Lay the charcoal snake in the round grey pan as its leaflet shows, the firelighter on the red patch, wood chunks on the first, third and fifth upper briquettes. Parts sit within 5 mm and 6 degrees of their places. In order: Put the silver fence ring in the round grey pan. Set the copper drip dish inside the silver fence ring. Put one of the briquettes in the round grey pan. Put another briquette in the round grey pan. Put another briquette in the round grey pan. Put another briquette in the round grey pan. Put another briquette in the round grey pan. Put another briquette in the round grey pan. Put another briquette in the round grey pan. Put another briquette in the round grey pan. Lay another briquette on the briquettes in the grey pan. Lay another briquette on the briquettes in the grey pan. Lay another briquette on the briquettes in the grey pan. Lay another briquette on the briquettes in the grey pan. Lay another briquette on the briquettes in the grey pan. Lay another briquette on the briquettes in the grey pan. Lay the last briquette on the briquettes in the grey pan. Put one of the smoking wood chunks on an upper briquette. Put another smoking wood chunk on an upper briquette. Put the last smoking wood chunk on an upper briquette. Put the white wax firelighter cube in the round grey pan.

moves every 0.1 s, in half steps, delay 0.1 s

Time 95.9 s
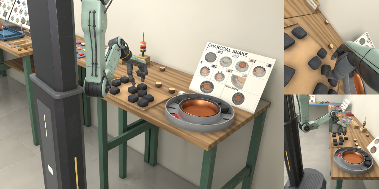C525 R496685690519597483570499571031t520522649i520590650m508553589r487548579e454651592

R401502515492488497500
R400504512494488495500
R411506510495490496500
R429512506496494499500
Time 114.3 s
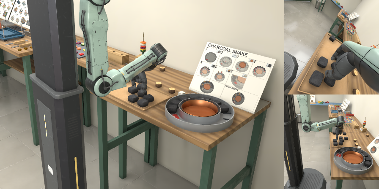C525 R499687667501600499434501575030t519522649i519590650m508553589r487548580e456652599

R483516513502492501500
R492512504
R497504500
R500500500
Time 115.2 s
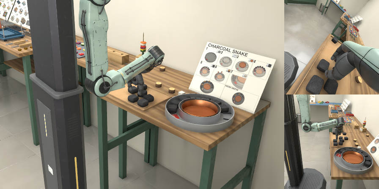C525 R496692670500600500430500572032t519521649i519591650m508553590r487548580e456652598

R500534500
R500524500
R500516500
R500508500
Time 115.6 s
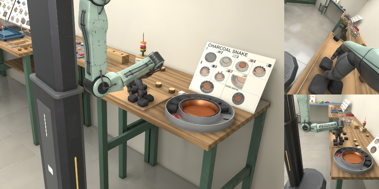C525 R495699670499600500431499572033t519521649i519592650m508553590r487548580e454652597

hold
R500500500
hold
Rt500502500i500497500
Rt500506500i500494500
hold
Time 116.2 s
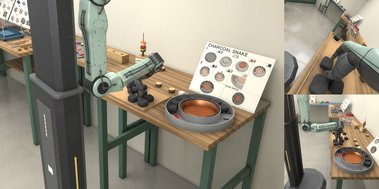C525 R495699670500600500431500572031t519522649i519590650m508553590r487548580e454652597

Rt500505500i500496500
Rt501509498i502490498m500500499r500500499
Rt502518496i503480495m500499496r500500496
R500498500t502522495i504476494
R503482500t502521495i503479495m500500496r500500496
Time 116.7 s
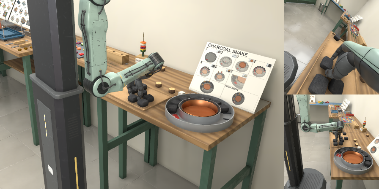C525 R495699670500600500431500572026t520525649i520587650m508552588r487548578e454652597

R508466499t501522495m500500496r500500497
R522452496500502500500m500500496r500500497
R541446495500506500500t502521495i502480495m500500496r500500497
R565454492500510500500t502520496m500500496r500501497
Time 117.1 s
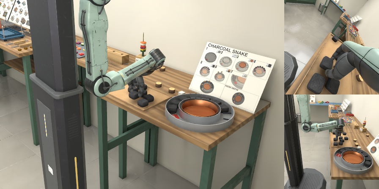C525 R498692669500600501431499573025t519525648i521586650m508552583r487548574e456652599

R583466491498514499500
R599480490497518500500t502519496i502481496m500500497r500501497
R606492490499520502500i502482496m500501497r500501497
R607498491500522500500t501518497i502483497
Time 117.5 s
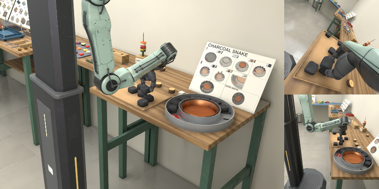C525 R518684667499600501441499581025t520525649i519586650m508552578r487549570e470650606

R607498491500524497500t501517497i502484497m500502498r500502499
R609498490500526497500t501516497r500502499
R607500489498526499500t501515497i502485497
R608500487498526499500t501513497i502486497
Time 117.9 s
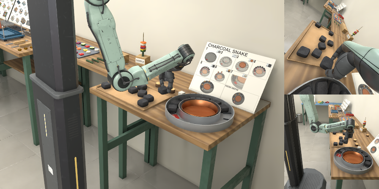C525 R539684665499600501455499589026t520525649i519587650m508554576r487551568e481648608

R608500484500528497500t501512498i502487498
R607500479500528497500i502488498
R605500475500528497500t501514498i502487498
R604500469500528497500
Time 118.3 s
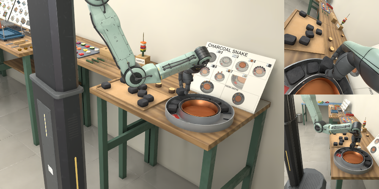C525 R563684661499600501474499597027t520525649i520587650m508554575r487552567e496643609

R603500463500528497500
R599500455500528497500t501513497
R594500449500526497500t501512498i502488498
R589500441500524497500t501511498i501488498
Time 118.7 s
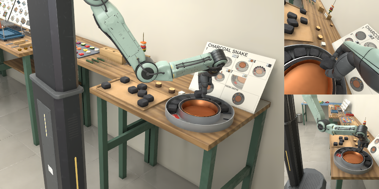C525 R586684653499600501495499600027t520525649i520587650m508554575r487552567e509636607

R585500433500522497500
R579504429500520497500
R569508429498516499500
R554514435498512499500
